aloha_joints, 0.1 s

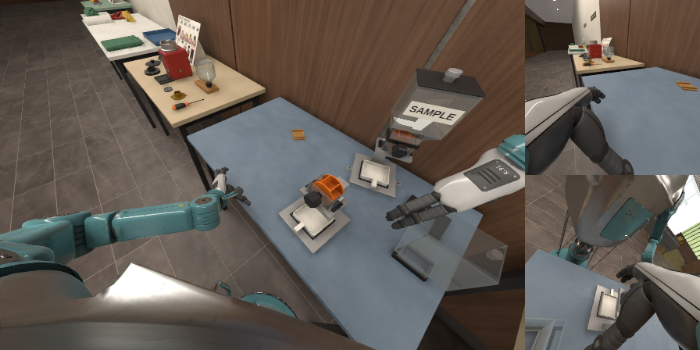R joints 87 65 -70 115 117 -88 -69, 376 -248 273, 14 -8 -99, -48 87 -14, 96, tips 15 -25 116, 21 119 116, 4 120 118. L joints 25 48 -61 121 -17 -73 137, 468 207 59, 54 -39 -75, -64 -77 -5, 96, tips 15 36 106, 21 -130 107, 4 -130 108. Torso joints 318. Base. Camera 137 21 587, 60 17 -78, 28 -96 0
[0.432, 0.834, -1.058, 2.107, -0.302, -1.277, 2.389, 1.00, 0.015, 0.036, 0.106, 0.021, -0.130, 0.107, 0.004, -0.130, 0.108, 1.527, 1.134, -1.223, 2.003, 2.045, -1.531, -1.212, 1.00, 0.015, -0.025, 0.116, 0.021, 0.119, 0.116, 0.004, 0.120, 0.118, 0.318, 0.000, 0.000, 0.000]

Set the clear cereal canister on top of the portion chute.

[0.433, 0.835, -1.057, 2.112, -0.300, -1.282, 2.387, 1.00, 0.015, 0.037, 0.106, 0.021, -0.130, 0.107, 0.004, -0.130, 0.109, 1.527, 1.159, -1.255, 1.819, 2.120, -1.724, -1.560, 1.00, 0.015, -0.025, 0.116, 0.021, 0.119, 0.116, 0.004, 0.120, 0.117, 0.317, 0.000, 0.000, 0.000]
